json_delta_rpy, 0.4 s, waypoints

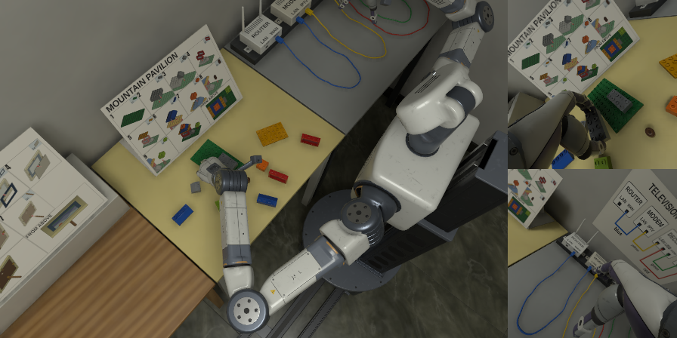R 401 -400 255, 0 0 -100, 100 0 0, 96, tips 15 -12 123, 21 106 124, 4 106 125, -13 107 122, -28 104 102. L 495 260 70, -1 -1 -100, -96 29 1, 57, tips 15 -10 124, 24 -82 125, 7 -83 125, -10 -43 56, -22 -42 51. Base. Camera 148 585 1252, 21 -32 -92, -83 -56 0

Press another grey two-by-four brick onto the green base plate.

{"right": {"position": {"x": 0.1, "y": 0.1, "z": 0.0}, "rotation": {"roll": 0.1, "pitch": 0.0, "yaw": 0.0}}, "left": {"position": {"x": 22.8, "y": -41.5, "z": -18.9}, "rotation": {"roll": -0.4, "pitch": -0.5, "yaw": 14.3}, "grip": 0.44, "thumb": {"thumb_x": 2.7, "thumb_y": -33.0, "thumb_z": -6.9}, "index": {"index_x": -1.4, "index_y": 17.6, "index_z": -2.1}, "middle": {"middle_x": -0.6, "middle_y": 15.7, "middle_z": -3.9}, "ring": {"ring_x": -0.1, "ring_y": -0.3, "ring_z": -0.2}, "little": {"little_x": 0.7, "little_y": 0.9, "little_z": 0.8}}}
